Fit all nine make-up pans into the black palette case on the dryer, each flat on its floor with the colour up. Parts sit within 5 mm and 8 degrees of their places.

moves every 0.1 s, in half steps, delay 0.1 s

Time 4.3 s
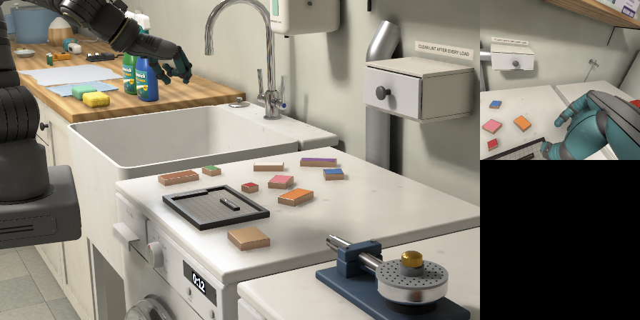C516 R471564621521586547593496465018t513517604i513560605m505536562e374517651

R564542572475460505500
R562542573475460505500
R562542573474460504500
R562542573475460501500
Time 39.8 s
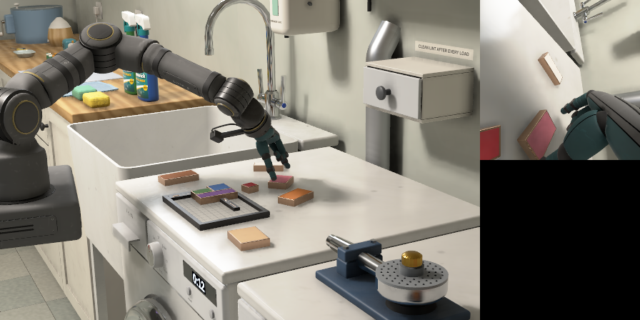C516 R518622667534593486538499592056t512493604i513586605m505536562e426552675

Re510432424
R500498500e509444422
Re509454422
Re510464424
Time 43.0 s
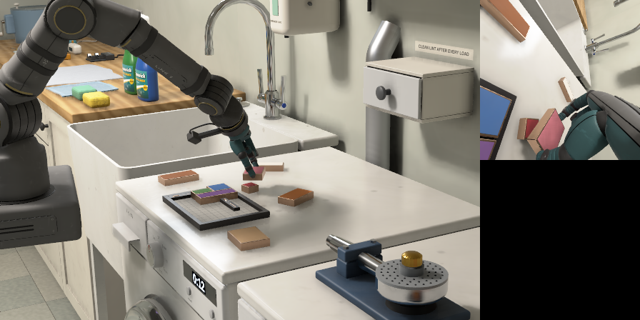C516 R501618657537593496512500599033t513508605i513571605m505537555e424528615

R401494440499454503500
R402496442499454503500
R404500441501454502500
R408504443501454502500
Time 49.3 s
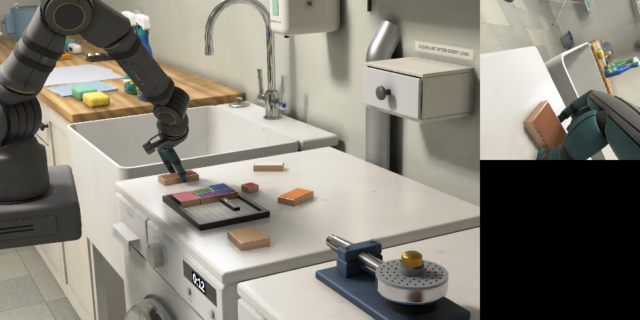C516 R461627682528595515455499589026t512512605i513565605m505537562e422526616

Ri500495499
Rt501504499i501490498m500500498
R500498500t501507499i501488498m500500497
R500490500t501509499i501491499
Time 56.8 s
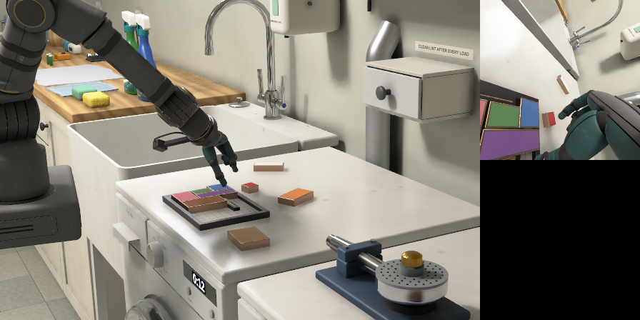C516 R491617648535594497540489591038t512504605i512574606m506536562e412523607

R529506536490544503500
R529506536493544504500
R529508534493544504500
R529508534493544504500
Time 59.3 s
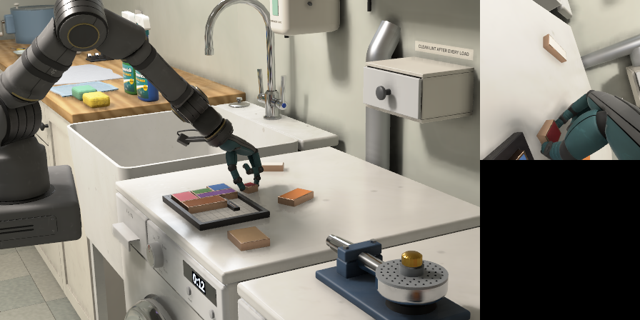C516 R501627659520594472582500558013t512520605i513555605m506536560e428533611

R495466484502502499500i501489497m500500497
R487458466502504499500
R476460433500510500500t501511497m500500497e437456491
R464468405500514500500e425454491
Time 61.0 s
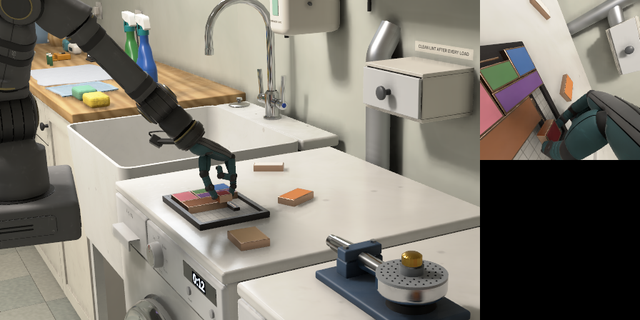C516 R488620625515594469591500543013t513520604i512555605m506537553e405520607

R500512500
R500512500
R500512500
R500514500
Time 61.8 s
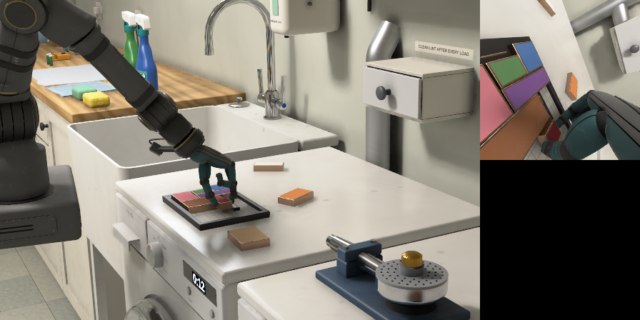C516 R488624624515594468590500543013t513520604i512555605m506537553e408524602

hold
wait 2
Rt501509498i501492498
R503502501t500503499i500497499
Rt500499500i500501500
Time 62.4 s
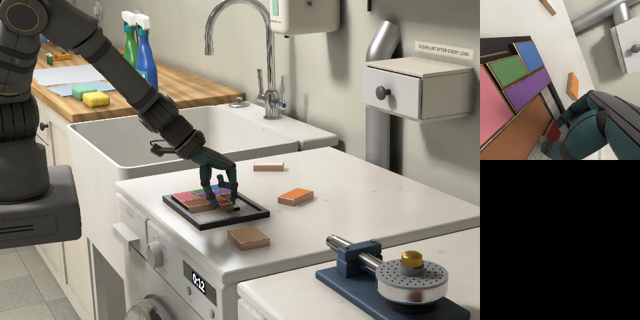C516 R488624625515594468591500543013t513520604i512555605m506537553e408524602

R503500501t500499500i500501500
R500492500t500498500i500502500
R502482499t500498500i500502500
R503470489t500495500i500507500m500500501e478478529
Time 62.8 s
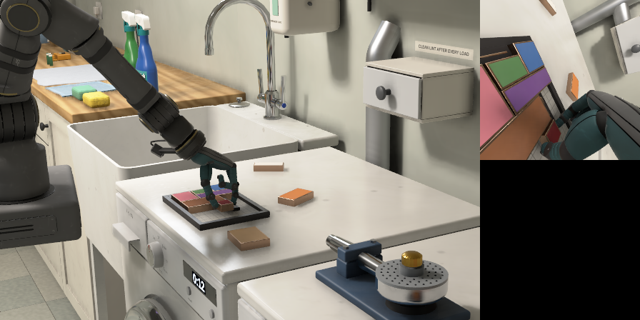C516 R488624625515594468591500543016t512518604i512557605m506537553e408524602

R508460474500502500500t500490500i500512500m500499505e472472542
R517464446501504502500t500486500i500516500m500500505e477478539
R522476419504506502500t500483500i500517500m500500505e493484539
R526490407t501484500i501515500m499500505e512490539
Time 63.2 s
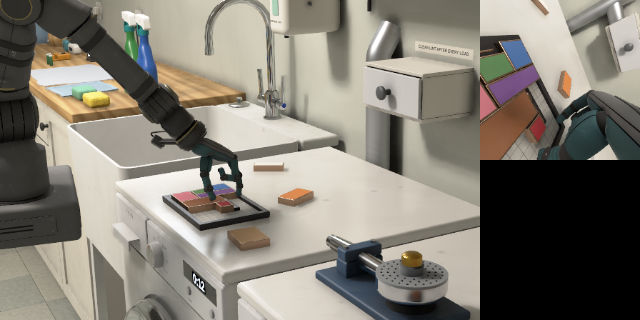C516 R489619621514594468591500542031t512509605i512569606m506537557e404520608

R527494409503504501500i501511499e527494545
R528496414502504499500t500495499e531502533
R527502405503506501500m500500501
R527510393503508501500
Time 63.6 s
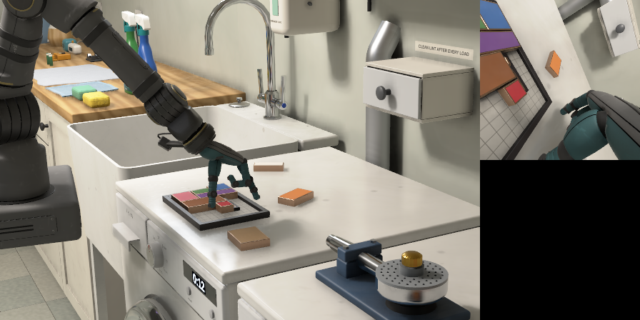C516 R494617606513595470592500540054t513493604i513585605m505537562e408519615

R526516399502508503500t500499500
R521520415501506502500
R515520442
R507518465500502500500
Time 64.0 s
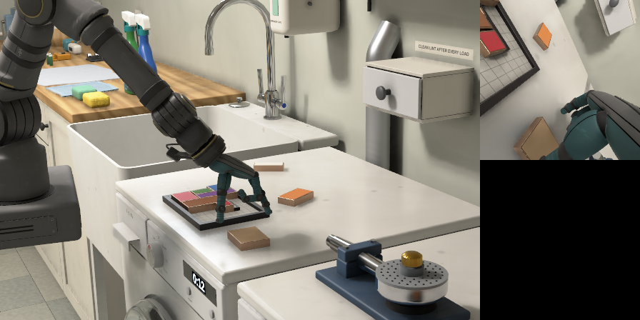C516 R498620588511595472593500536056t513492604i513586605m505537562e415524610

R504512484500502500500
hold
hold
hold
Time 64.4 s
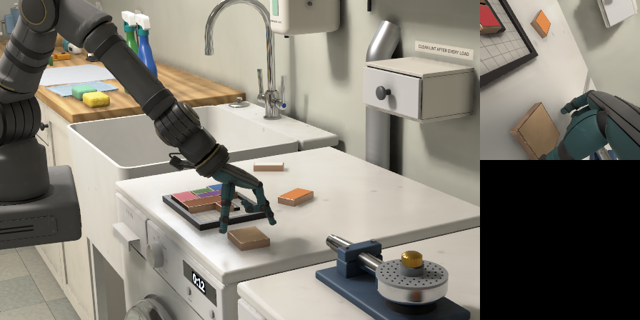C516 R499622585510595472594500535056t513492604i513586605m505537562e416525608

R500516500t500504500i500495500
R500530500t500509500i500489500
R500530500t500512500i500486500
R501518502t500511500i500493500
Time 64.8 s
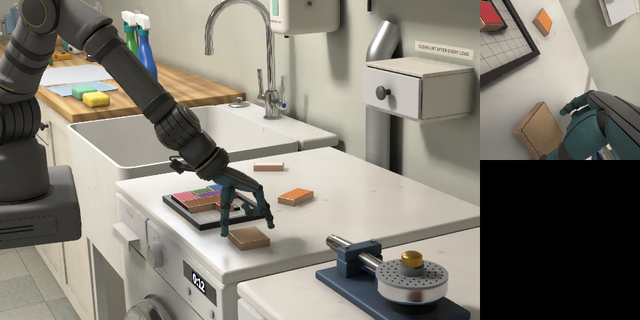C516 R499624584510595471594500535049t513497605i513580605m505537562e416526607

Rt500505500i500494500
Rt500505500
R500500500t500503500i500496500
R500498500t500507500i500493500m500500499
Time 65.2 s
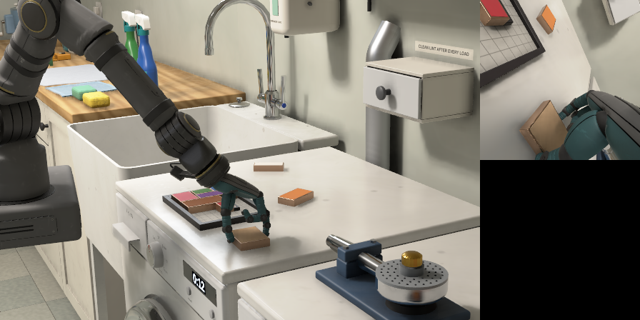C516 R499627585510595471594500535035t513506604i513571605m505537562e417527605

R500490500t501511500i501489500m500500497
R499480503
R494468513t501512499i501489499m500500497
R482458529500498500500m500500497
R466460555500496500500t500512499
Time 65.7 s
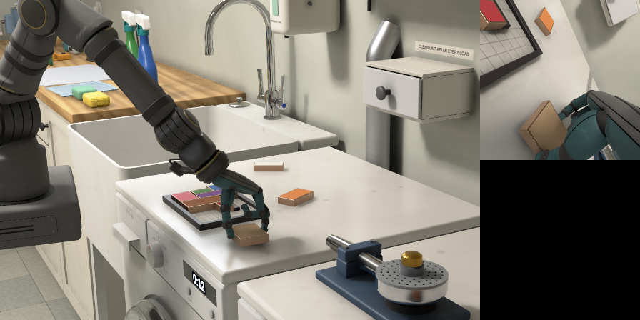C516 R499624585511595472594500535034t513507605i513570605m505537559e416526607

R450466584500492500500m500500497
R439478604500492500500
R435488609500492500500
R438500600500492500500m500500498
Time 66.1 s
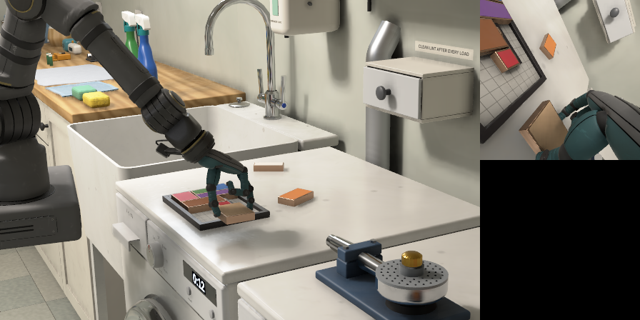C516 R491618598512595472593500538033t513507605i514570605m505537556e407519614

R447510583
R464516557501496502500
R479518536501496502500m500501499
hold
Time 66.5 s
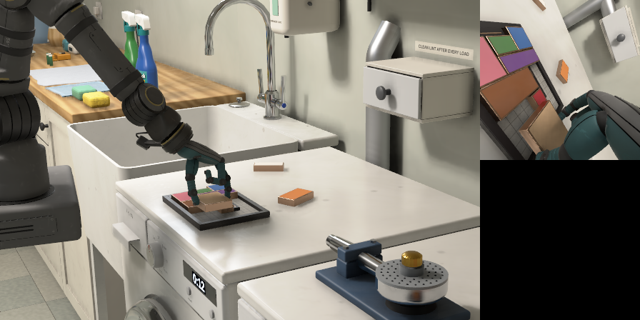C516 R482618613513595472591500541033t513507605i514570605m505537554e400516622

hold
hold
hold
R500500500
R500504500503502501500
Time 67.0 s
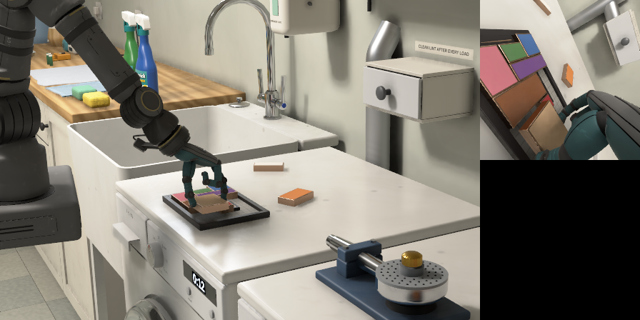C516 R481620615513595473591500543034t513507605i514570605m505538553e401516622

R501506502505502501500
R503510501
R502512499
R502514499
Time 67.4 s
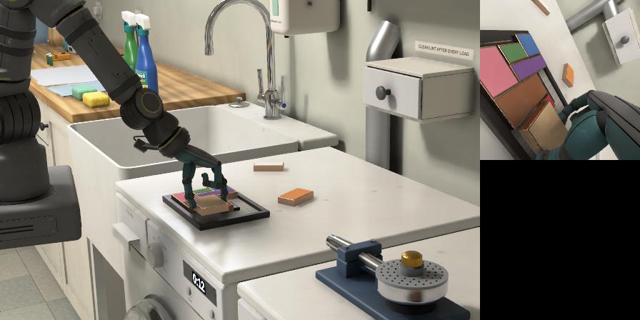C516 R481621615512596475591499542034t513507605i514570605m505538553e402516621

R502514499
R500514500
R500514500
Re511502510
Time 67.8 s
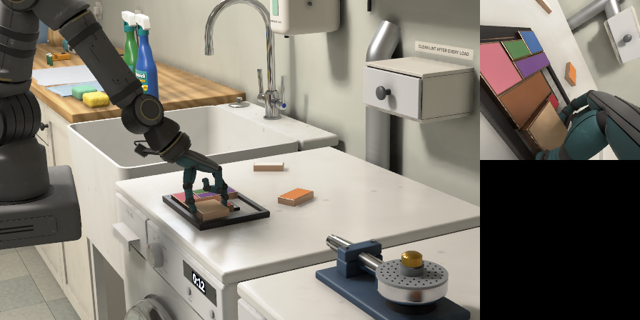C516 R481623615512596475591499542034t513507605i514570605m505538553e404517621

R502504499
hold
hold
hold
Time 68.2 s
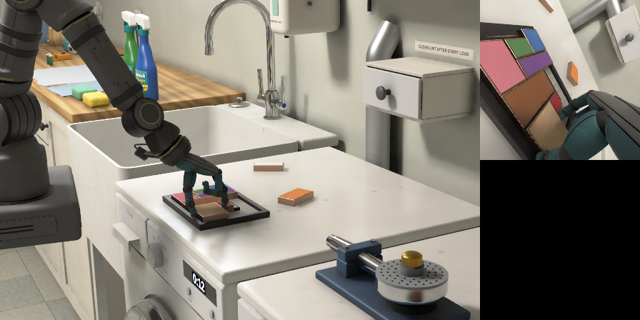C516 R481624615512596475591499542034t513507605i514570605m505538553e405517622

R500500500
hold
Rt502512499i500489499
Rt501509500i500491500
R500500500t500503500i500497500
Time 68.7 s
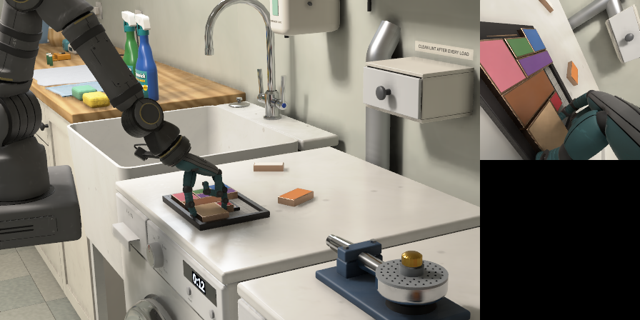C516 R481624615512596475591499542034t513507605i513570605m505538553e405517622

Rt499499500i501500500
Rt499499500i500501500
Rt499498500i500502500
R500492500t500498500i500502500
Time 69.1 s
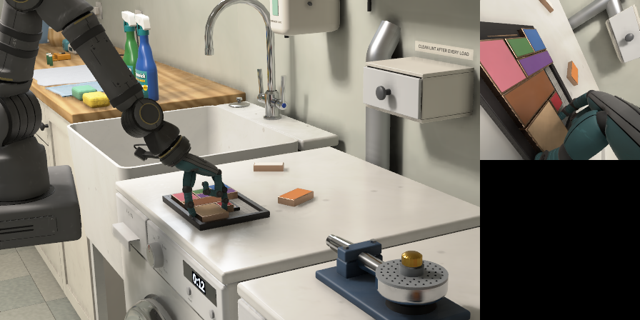C516 R481625615512596475591499542036t513506605i514571605m505538553e405517622

R502484499500502500500t500495500i500506500m500500501
R507470503503506501500t500492500i500509500m500499505
R514464508507510503500t500494500m500500505
R527468514509518504500m500500505e492496507
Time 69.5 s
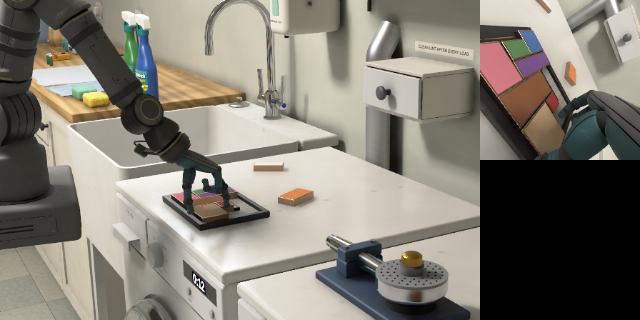C516 R481622615512596475591499541044t512501605i513578605m505537555e403516622

R538478517513526506500m500500505e511502507
R547488523517534506500e528506516
R552492525519536505500e535508531
R553494527521538504500i499500500
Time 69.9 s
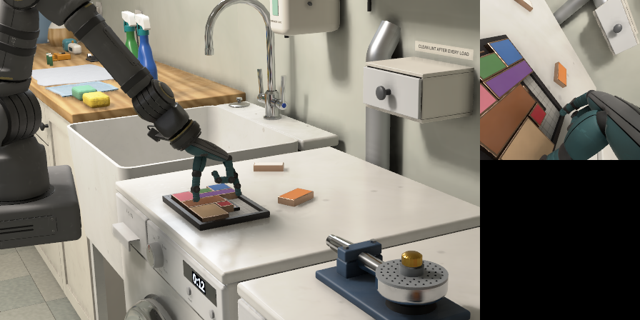C516 R486618618506598481596500528049t513497605i513581605m505537561e404516624

R556494527523540503500
R558496531524542502500
R558498531523544500500
R556500532523544500500
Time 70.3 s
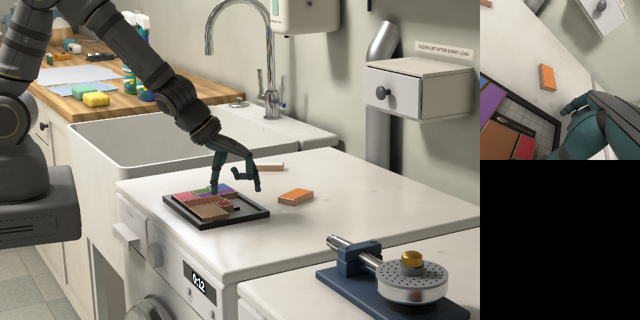C516 R496617624500600495600500502049t513497605i512582605m505537562e413519634

R556500532524542497500
R556500532525542495500
R555504530524542493500
R553506531524542493500
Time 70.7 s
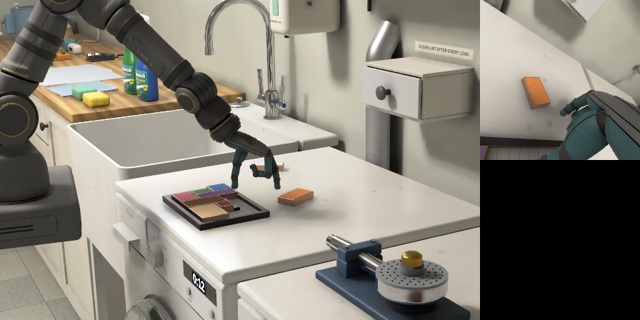C516 R506617630502600509597500477049t513497605i512582605m505537562e419524644

R553506531523542491500
R553508531522542489500
R552510529522540489500
R549512527519538489500
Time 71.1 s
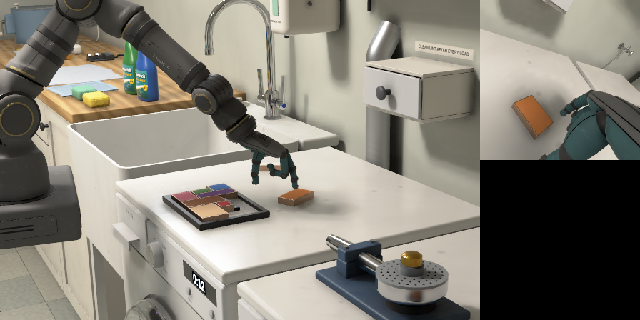C516 R516619635511597521588500453049t513497605i512582605m505537562e424531653

R542514524514532489500
R532514518511526491500
R522514513508516493500
R510512506505510497500
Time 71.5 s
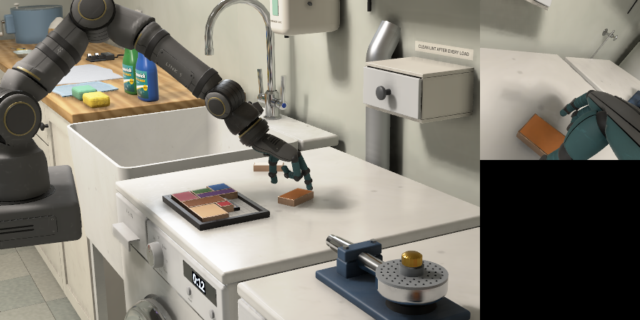C516 R523621639520594526579500439049t513497605i512582605m505537562e426536659

hold
hold
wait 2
R502500499
R502508499t500505500i500495500
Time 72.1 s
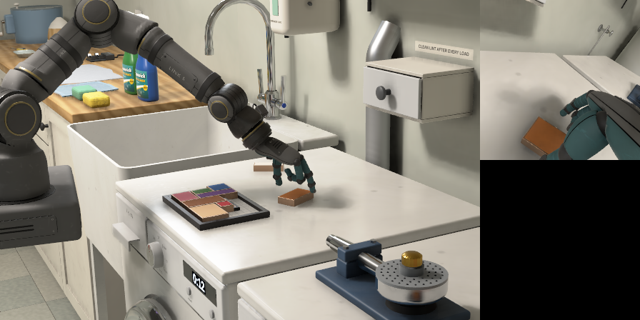C516 R524622640523594527576501435049t513497605i512582605m505537562e427538661

R502524499499500498500t500511500i500489500
R502530499t500511500i500488500
R501522497t500510500i500489500
R501510497t500510500i500490500
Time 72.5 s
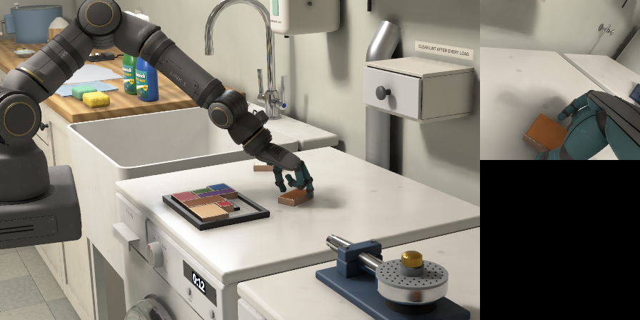C516 R524626640523593527576500435033t513507605i512570605m505537562e429539660

Rt500508500i500495500
R500500500t500498500
Rt501501499i501494499
Rt500505499i501490498m500500497
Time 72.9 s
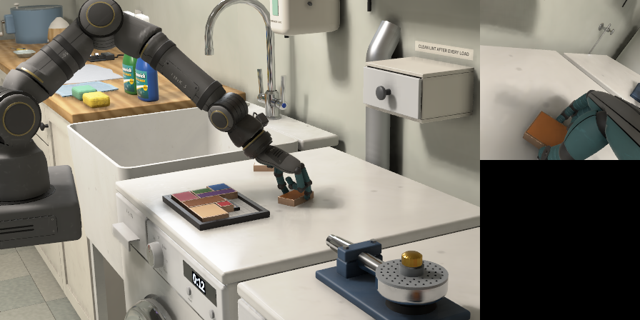C516 R524626640523593527576500435026t513512605i512565605m505537562e429539659

Rt500509499i501489498
R502494499i501491499
R501486497t501512499i501490499m500500497
R494474494502502499500i501489498
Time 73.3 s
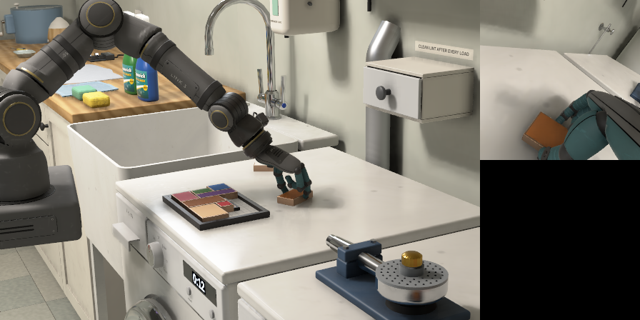C516 R524626640523593527576500435024t512512604i513561605m505537559e429539659

R482462485502508499500t501512498m500500497
R460458468500518500500
R433462449500528500500m500500498
R412472434500538500500
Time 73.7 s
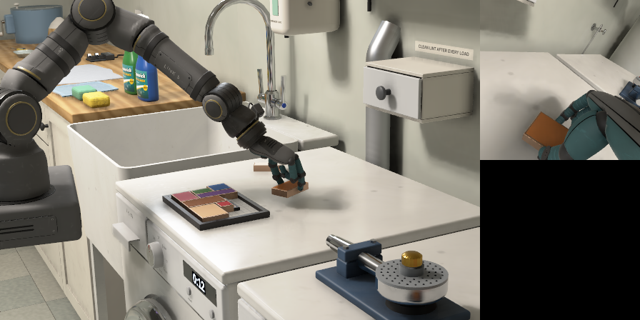C516 R520620637525593526572500431024t513513604i512561605m505537556e426537661

R398482423500544500500m500500498
R402492426500544500500
R413502433498540501500
R436510447498530501500m500501499
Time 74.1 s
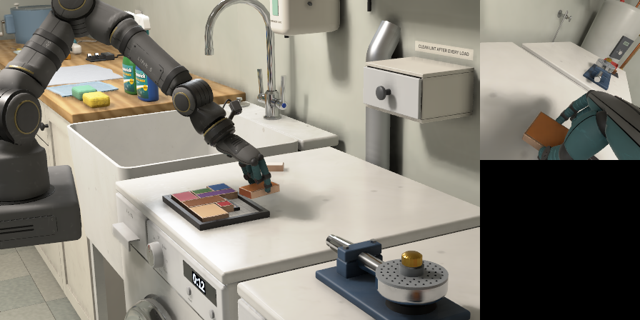C516 R504617625531593519553500415024t513513604i512561605m505537554e416533667

R458514465498520501500
R479514480
R489510490
R497504495501502502500
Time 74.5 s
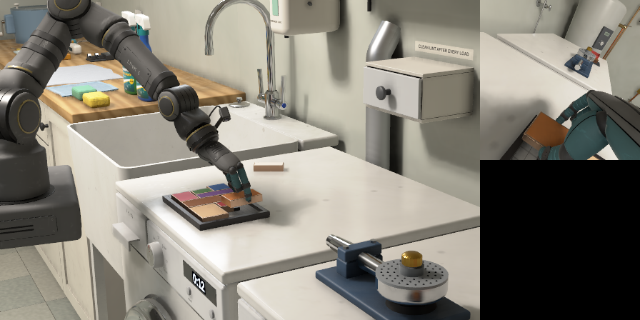C516 R497619619533593515543499410024t513513604i512561605m505538553e413534670

hold
hold
hold
hold
R501502497498502501500
